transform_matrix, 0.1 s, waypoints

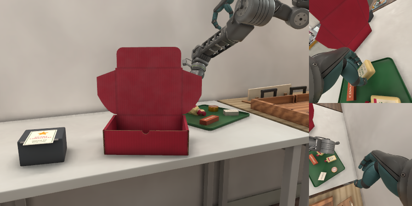R 358 -61 1211, -24 -9 -97, 91 33 -26, 40, tips 15 19 124, 21 74 125, 4 75 125, -12 75 122. L 350 247 883, 0 0 -100, 23 -97 1, 45, tips 15 -16 124, 21 -77 126, 4 -75 125, -13 -71 122. Base. Camera -302 1226 1145, 64 -74 -22, -76 -66 -1
right matrix: -0.343 0.908 -0.242 0.358 0.939 0.332 -0.088 -0.061 0.000 -0.257 -0.966 1.211; gripper: 0.040; thumb: 0.015 0.019 0.124; index: 0.021 0.074 0.125; middle: 0.004 0.075 0.125; ring: -0.012 0.075 0.122
left matrix: 0.973 0.229 0.002 0.350 0.229 -0.973 -0.005 0.247 0.001 0.005 -1.000 0.883; gripper: 0.045; thumb: 0.015 -0.016 0.124; index: 0.021 -0.077 0.126; middle: 0.004 -0.075 0.125; ring: -0.013 -0.071 0.122
base: 0.000 0.000 0.000

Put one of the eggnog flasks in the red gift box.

right matrix: -0.343 0.908 -0.242 0.357 0.939 0.332 -0.088 -0.060 0.001 -0.257 -0.966 1.211; gripper: 0.041; thumb: 0.015 0.018 0.124
left matrix: 0.995 0.097 -0.001 0.275 0.097 -0.995 -0.002 0.265 -0.001 0.002 -1.000 0.899; gripper: 0.030; thumb: 0.016 -0.028 0.122; index: 0.020 -0.068 0.124; middle: 0.004 -0.073 0.124
base: 0.000 0.001 0.000
